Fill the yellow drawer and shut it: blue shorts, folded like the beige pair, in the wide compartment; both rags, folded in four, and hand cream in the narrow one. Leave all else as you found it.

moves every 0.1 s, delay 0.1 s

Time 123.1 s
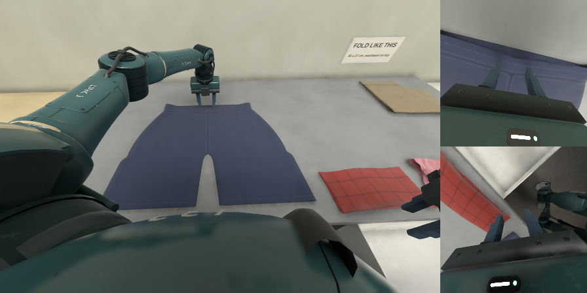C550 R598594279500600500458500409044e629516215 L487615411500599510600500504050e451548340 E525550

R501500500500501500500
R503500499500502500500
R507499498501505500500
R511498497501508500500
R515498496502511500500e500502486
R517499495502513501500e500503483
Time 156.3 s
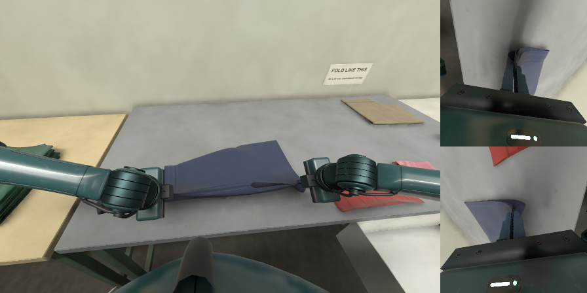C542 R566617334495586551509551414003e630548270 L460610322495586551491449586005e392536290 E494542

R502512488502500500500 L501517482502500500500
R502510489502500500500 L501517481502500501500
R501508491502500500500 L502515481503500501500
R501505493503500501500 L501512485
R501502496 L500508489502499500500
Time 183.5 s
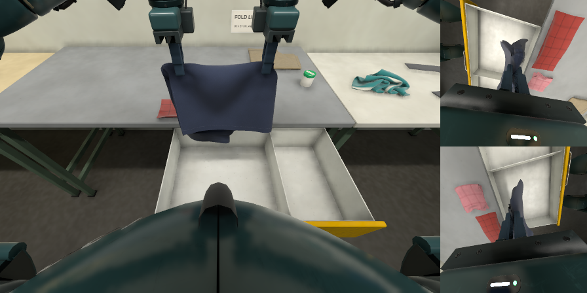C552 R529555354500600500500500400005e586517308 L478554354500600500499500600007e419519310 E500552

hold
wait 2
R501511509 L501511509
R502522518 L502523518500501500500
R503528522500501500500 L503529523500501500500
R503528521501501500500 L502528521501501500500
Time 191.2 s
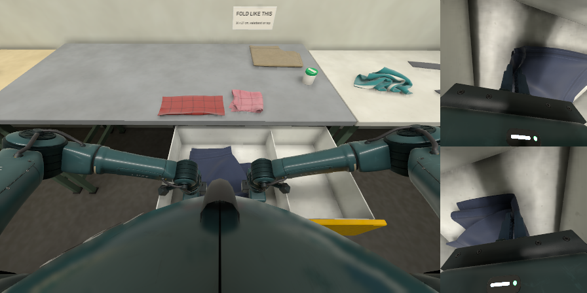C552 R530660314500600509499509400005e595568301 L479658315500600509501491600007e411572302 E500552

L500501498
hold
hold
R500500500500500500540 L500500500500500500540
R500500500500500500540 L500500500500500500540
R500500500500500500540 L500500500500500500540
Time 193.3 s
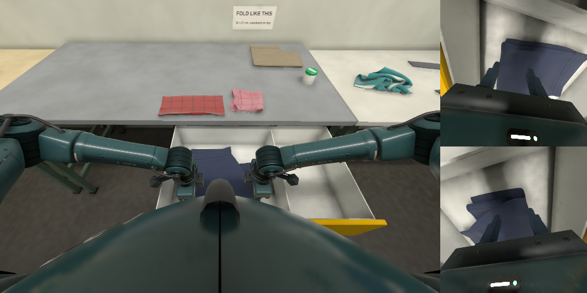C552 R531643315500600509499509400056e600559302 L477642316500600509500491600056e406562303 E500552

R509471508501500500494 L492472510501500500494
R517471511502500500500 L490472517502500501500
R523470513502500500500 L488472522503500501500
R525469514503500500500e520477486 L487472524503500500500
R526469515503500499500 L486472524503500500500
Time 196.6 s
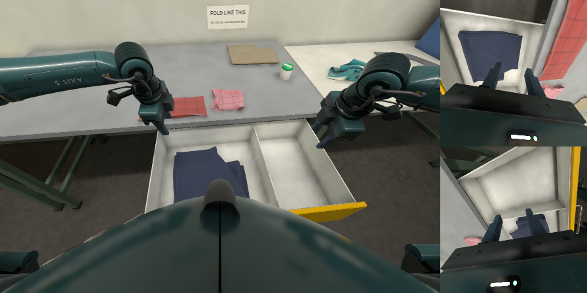C552 R571596334500598521499521402050e627535276 L459596350500598521501479598050e392537297 E500552

B500500444
B500500457
B500500475
hold
hold
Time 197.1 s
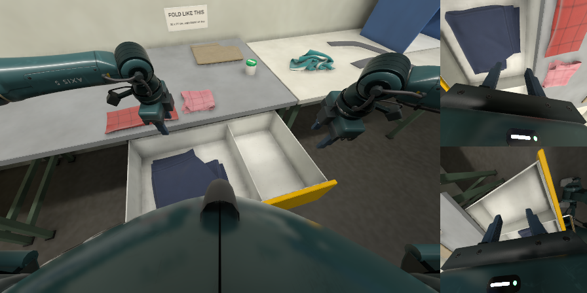C552 R571596334500598521499521402050e628535273 L459596350500598521501479598050e394537299 E500552

L500500500
hold
hold
L494502506500493499503
L488504513500486498500
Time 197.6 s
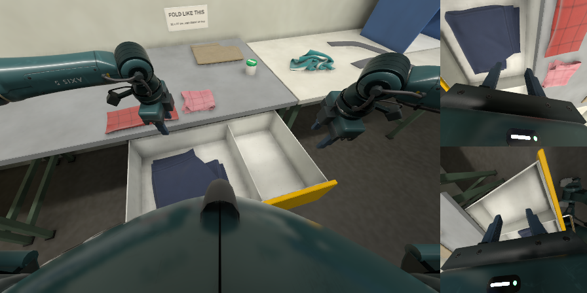C552 R571596334500598521499521402050e628535273 L459596350500598521500479598050e394537299 E500552

L486505516499483498500
L486504516499483498500
L486504516500482498500
L486504515500483498500
L486505515500483498500
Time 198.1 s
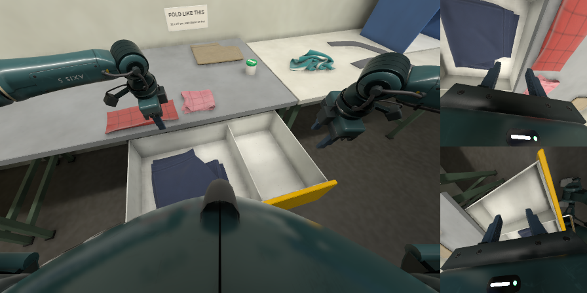C552 R571596334500598521499521402050e628535273 L451599358498598520468480593053e394539299 E500552

L487505516499483498500
L487504516500483498500
L486504516500483498500
L485504515500483498500
L486504515500483498500
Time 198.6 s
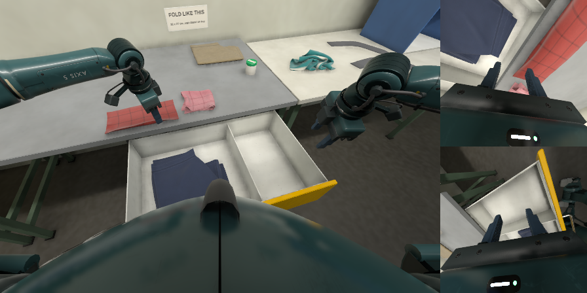C552 R571596334500598521499521402050e628535273 L444601366496598518440483578053e395541300 E500552

L487504516500483498500
L487505516500483498500
L487506513500483497500
L488507510500483497500
L489507509500484497500
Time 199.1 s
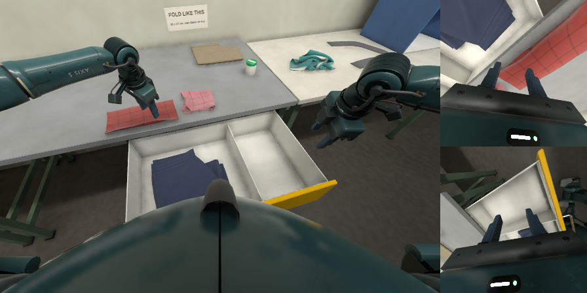C552 R571596334500598521499521402050e628535273 L437603374495599516418487556053e397543302 E500552

L490507510501484498500
L490507510501483498500
L490507509500484498500
L489508509500484497500
L489508510501484497500
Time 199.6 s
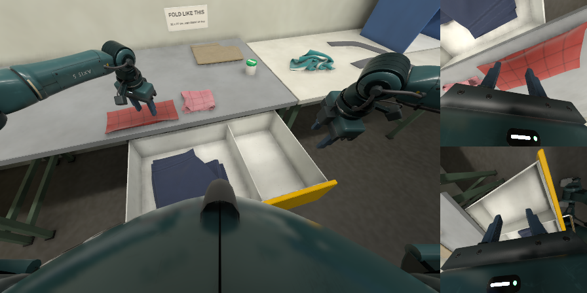C552 R571596334500598521499521402050e628535273 L432607379495599515405491529053e399545303 E500552

L489507510501483498500
L489507509501484498500
L489507509500484498500
L489507509500483497500
L490507510501484497500
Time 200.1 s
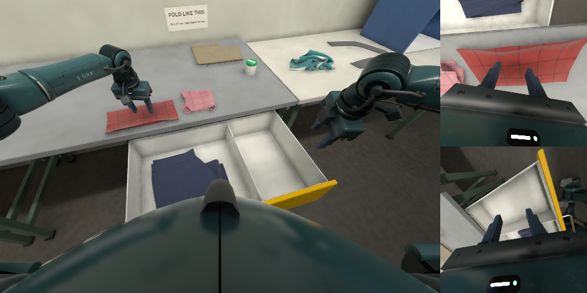C552 R571596334500598521499521402050e628535273 L426611384495599515400496498053e402548305 E500552

L489508510501484498500
L489508509501483498500
L490507508500485498500
L493504506500490499500
hold
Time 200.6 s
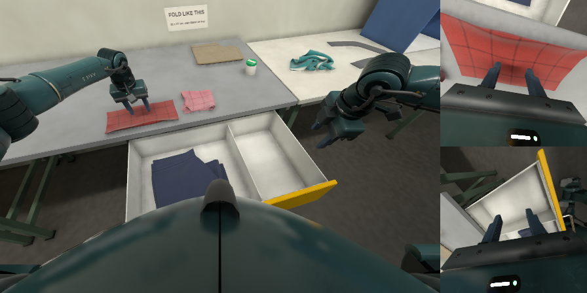C552 R571596334500598521499521402050e628535273 L420615389496599515405500470053e407550307 E500552

hold
hold
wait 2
L499499500
hold
hold
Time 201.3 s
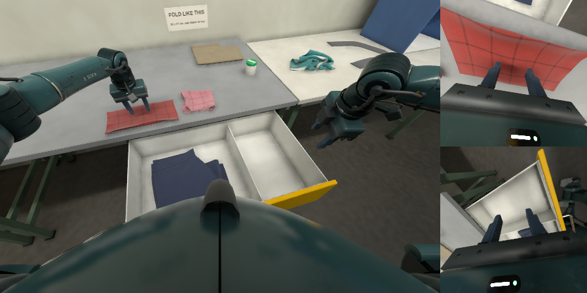C552 R571596334500598521499521402050e628535273 L420615389495599515405500468053e407550307 E500552

hold
L499505502499500499503
L498509504498500499500
L498512505
L498511504498500500500
L499510502
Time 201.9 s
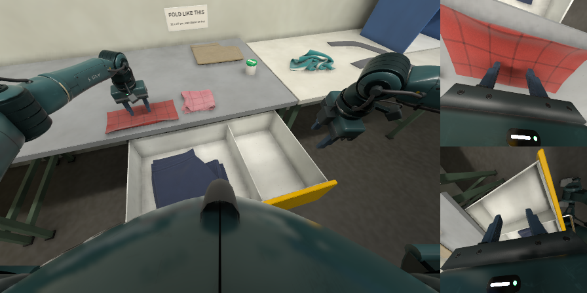C552 R571596334500598521499521402050e628535273 L419617390496599513405501468056e411552309 E500552

L500508501
L500508500
L500508500
L500510500
L500513500500500499490
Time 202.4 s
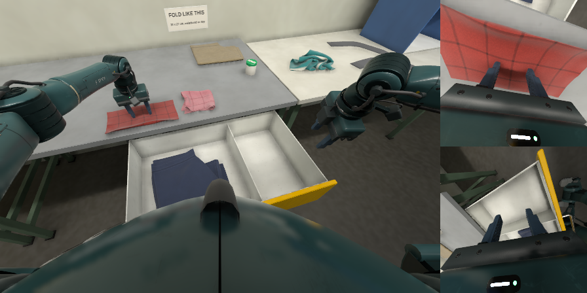C552 R571596334500598521499521402050e628535274 L419621391496599512405500468056e415554311 E500552

L500513500500501499490
L500514499500501499490
L501514499499500499490
L501514499499500499490
L502513499500500499490
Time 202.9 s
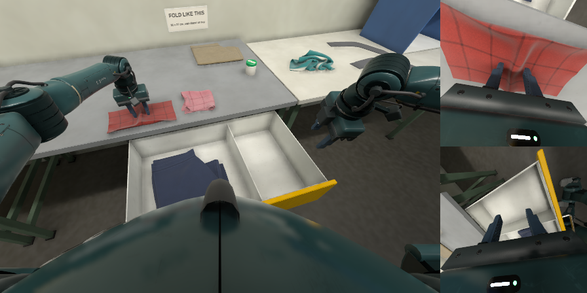C552 R571596334500598521499521402050e628535274 L418621392495599512405499468038e416554311 E500552

L501513499500500499490
L500514498499500499490
L500514499499500499490
L501513499499500499490
L501513498500501499491
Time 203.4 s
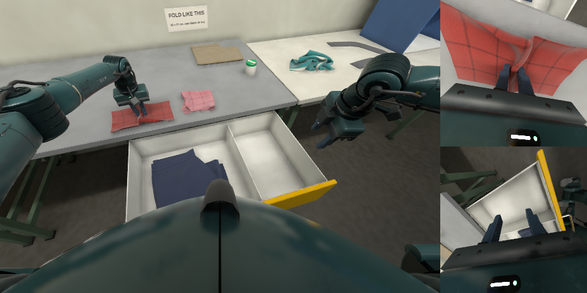C552 R571596334500598521499521402050e628535274 L419621392496599512405500468018e416554312 E500552

L501513498500501499494
L501514498499500499494
L500514498499500500495
L500514498499500500500
hold
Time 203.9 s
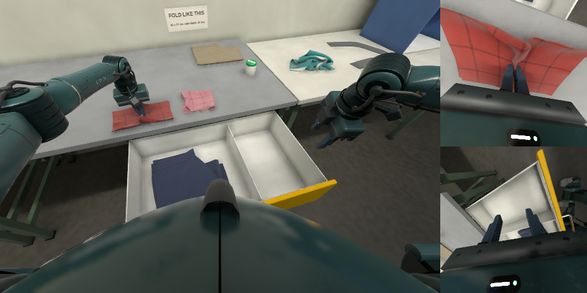C552 R571596334500598521499521402050e628535274 L419621392496599513405501469006e415554311 E500552

hold
hold
L500508498
L500502498
L500496498
L500490498
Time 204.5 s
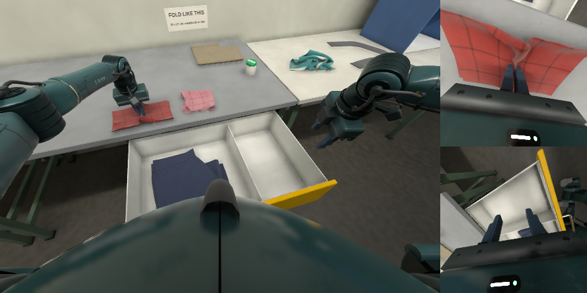C552 R571596334500598521499521402050e628535273 L419620391497599512405501469005e415553310 E500552

L500483499500500500490
L500478499
L501476499
L500475499
L500475499
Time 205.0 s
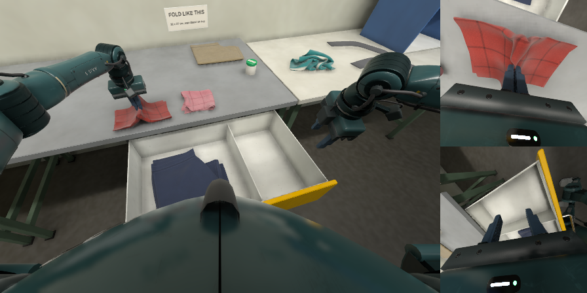C552 R571596334500598521499521402050e628535273 L419611390497599512405501469003e411549309 E500552

L501475498
L501475498
L501476498
L501475497
L501475497
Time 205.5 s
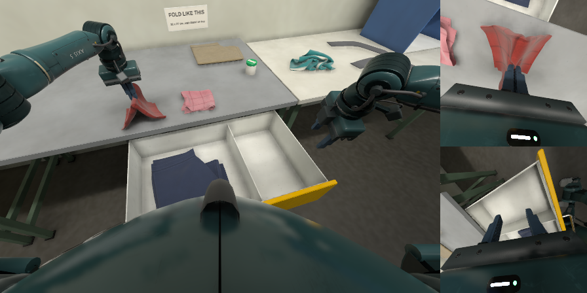C552 R571596334500598521499521402050e628535273 L420598389497599512405501469003e407543308 E500552

L500475497
L501477498e499486500
L501485499
hold
hold
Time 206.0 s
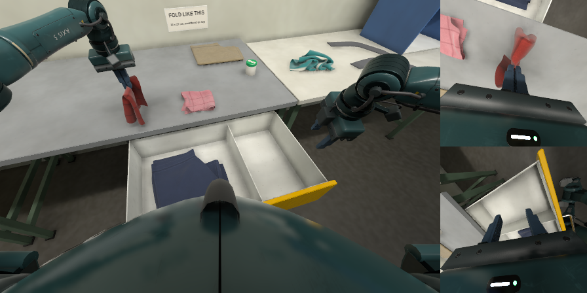C552 R571597334500598521499521402050e628535273 L420587388497599512405501469003e406537308 E500552

hold
hold
hold
L500500500
hold
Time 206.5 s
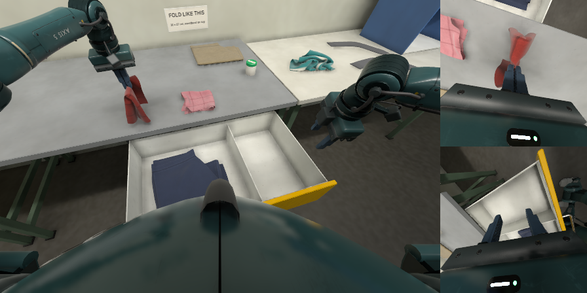C552 R571597334500598521499521402050e628535273 L420587388497599512405501469003e406537308 E500552

hold
hold
hold
hold
hold
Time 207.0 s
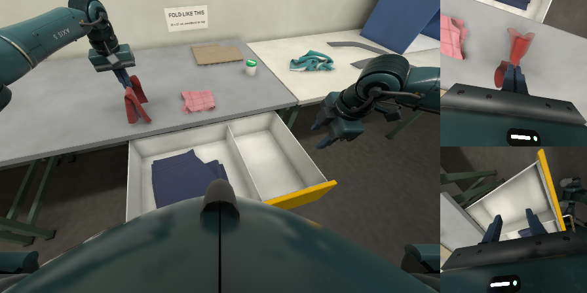C552 R571597334500598521499521402050e628535273 L420587388497599512405501469003e406537308 E500552

hold
hold
hold
hold
hold
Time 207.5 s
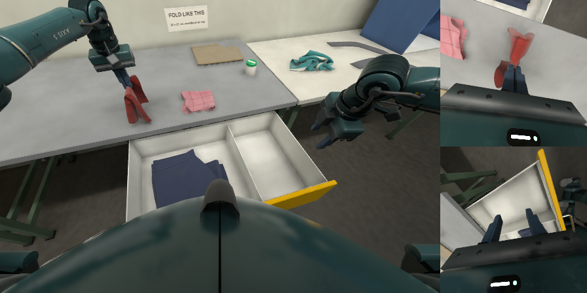C552 R571597334500598521499521402050e628535273 L420587388497599512405501469003e406537308 E500552

hold
hold
hold
hold
hold
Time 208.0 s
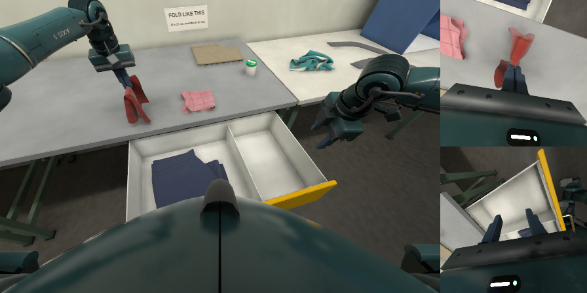C552 R571597334500598521499521402050e628535273 L420587388497599512405501469003e406537308 E500552

hold
hold
hold
hold
hold
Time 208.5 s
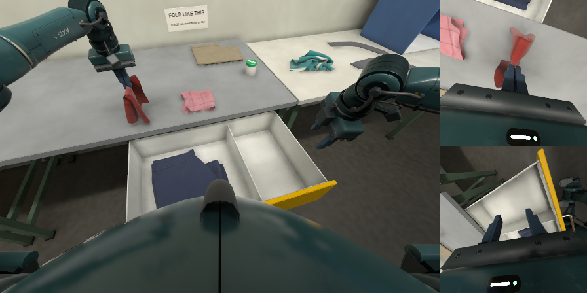C552 R571597334500598521499521402050e628535273 L420587388497599512405501469003e406537308 E500552

hold
hold
hold
hold
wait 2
L502498494499505501500
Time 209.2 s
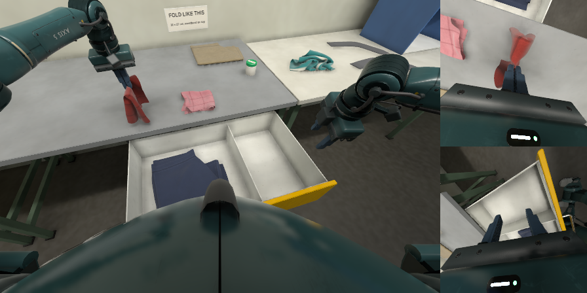C552 R571597334500598521499521402050e628535273 L420587388497599512405501469003e406537308 E500552

L505496489499511501500
L506495487499513501500
L506496487498513500500
L505496487498513500500
L506496487498513501500
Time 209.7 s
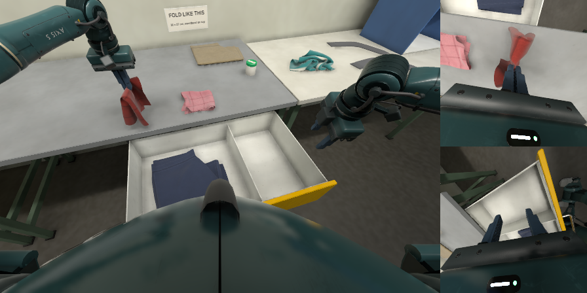C552 R571597334500598521499521402050e628535273 L422585383497599510401499485003e402536305 E500552

L505496487499513501500
L506497487499513501500
L506498487499513501500
L508499486499515500500
L508499486499515500500
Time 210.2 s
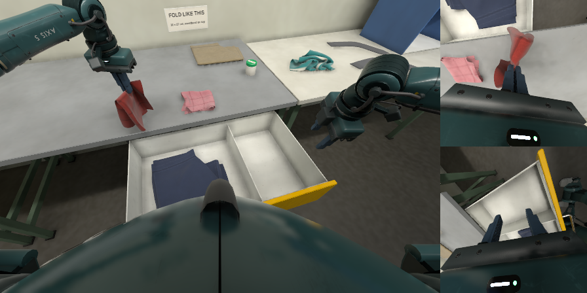C552 R571597334500598521499521402050e628535273 L425583376497600509401497510003e397536302 E500552

L508500486498515500500
L508500486498515500500
L508500486499515500500
L508499486500515500500
L508499487499515501500
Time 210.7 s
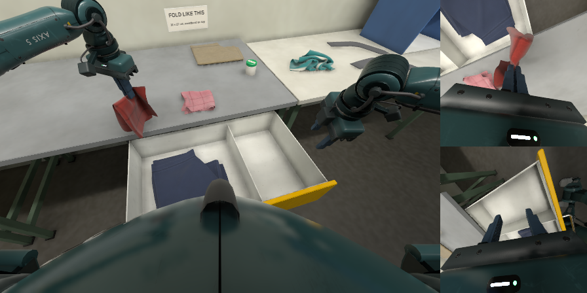C552 R571597334500598521499521402050e628535273 L430583368499600507407497537003e393536299 E500552

L508500487499516501500
L508500487499516500500
L508500486499515500500
L508500486499515500500
L508500486499515500500
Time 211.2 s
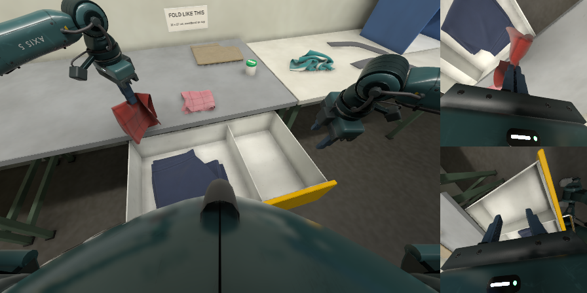C552 R571597334500598521499521402050e628535273 L434583361500600506421497561003e390536296 E500552

L508499486499515500500
L508499486499515501500
L508500486499515501500
L508500487499515500500
L508500487499515500500e498498498
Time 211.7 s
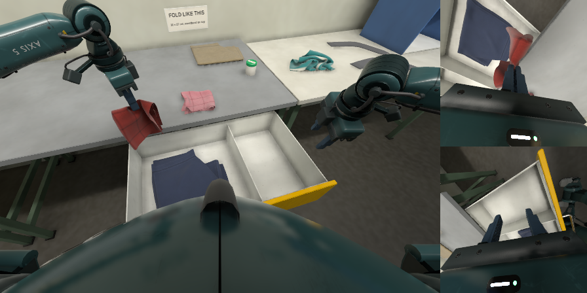C552 R571597334500598521499521402050e628535273 L438583353500600504443497582003e388536294 E500552

L508500486499515500500e498495497
L508500486499515500500e498498498
L508499486499515500500
L508499487499515500500
L508501486499516501500
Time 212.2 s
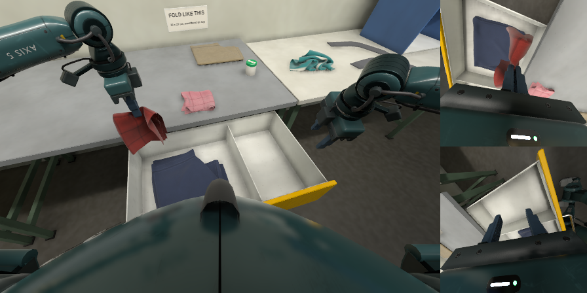C552 R571597334500598521499521402050e628535273 L442584347501600502466498594003e387536293 E500552

L508500487499516501500
L508500487499515500500
L507500487499514500500
L504500492499509500500
L502500497
